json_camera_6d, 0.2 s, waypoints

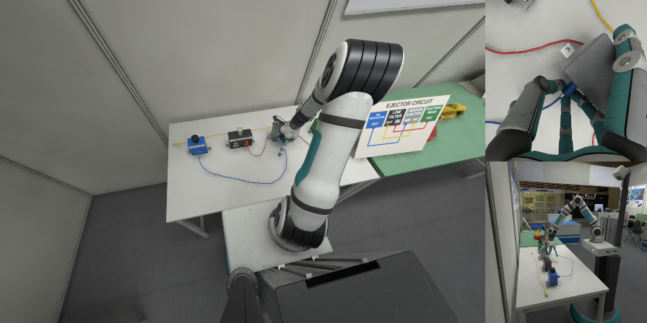R 224 -128 923, -19 33 92, 98 -3 21, 12, tips 0 -15 147, 99 -32 139, 6 12 146, -8 10 146, -94 -31 144. Base. Camera 776, 0 -51 -86
{"arm": {"position": [0.224, -0.128, 0.923], "rotation": [-0.100, -0.943, 0.318, 0.977, -0.032, 0.212], "gripper": 0.012, "thumb": [0.000, -0.015, 0.147], "index": [0.099, -0.032, 0.139], "middle": [0.006, 0.012, 0.146], "ring": [-0.008, 0.010, 0.146], "little": [-0.094, -0.031, 0.144]}, "base": [0.000, 0.000, 0.000]}

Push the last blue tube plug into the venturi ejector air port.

{"arm": {"position": [0.225, -0.128, 0.923], "rotation": [-0.101, -0.942, 0.321, 0.977, -0.033, 0.211], "gripper": 0.014, "thumb": [0.000, -0.016, 0.146], "index": [0.099, -0.033, 0.139], "middle": [0.008, 0.014, 0.146], "ring": [-0.009, 0.012, 0.146], "little": [-0.097, -0.031, 0.142]}, "base": [0.000, 0.000, 0.000]}
